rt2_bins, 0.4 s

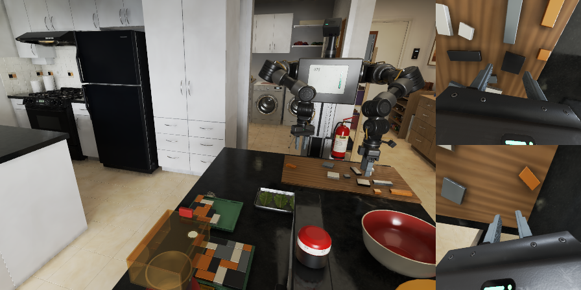R 510 -83 1012, 0 0 -100, 51 -86 0, 30. L 627 214 986, -1 0 -100, 99 10 -1, 64. Base. Camera 1798 -22 1496, -86 -36 -36, -39 92 0

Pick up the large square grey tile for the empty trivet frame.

0 124 181 127 128 128 128 186 134 128 120 129 128 118 107 128 128 128
